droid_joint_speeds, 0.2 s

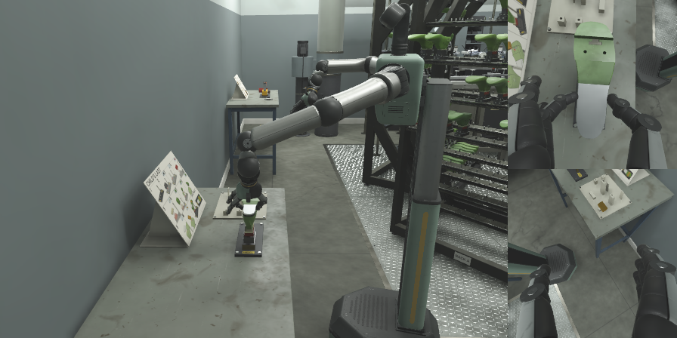R joints 95 78 -95 110 -60 27 141, 497 -283 332, 13 61 -78, 98 -20 1, 126, tips 0 -75 145, 23 74 147, 0 74 147, -23 74 147. L joints 73 58 -95 38 -70 41 87, 543 537 152, 16 -50 -85, -97 -26 -3, 42, tips 0 31 144, 23 -81 144, 0 -29 146, -23 -77 146. Torso joints 926. Base. Camera 98 1875 773, 29 -90 -32, -95 -30 -1

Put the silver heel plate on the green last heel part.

[0.00, 0.00, 0.00, 0.00, 0.00, 0.00, 0.00, 0.00, 0.000, 0.000, 0.000, 0.000, 0.000, 0.000, 0.000, 0.000, 0.000, 0.000, 0.000, 0.000, -0.04, -0.04, -0.02, -0.07, 0.04, 0.04, -0.01, 0.78, 0.000, 0.000, 0.000, 0.000, 0.000, 0.000, 0.000, 0.000, 0.000, 0.000, 0.000, 0.000, 0.000, 0.000, 0.000, 0.00]
